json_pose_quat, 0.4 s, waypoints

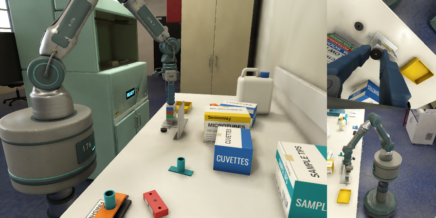R 470 251 119, 1 1 -100, -28 96 1, 28. Camera 626 -776 399, -17 94 -30, 98 18 -1
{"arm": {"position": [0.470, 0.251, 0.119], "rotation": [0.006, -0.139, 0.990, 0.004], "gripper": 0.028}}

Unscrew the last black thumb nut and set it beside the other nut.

{"arm": {"position": [0.458, 0.241, 0.119], "rotation": [0.001, -0.594, 0.804, 0.001], "gripper": 0.019}}
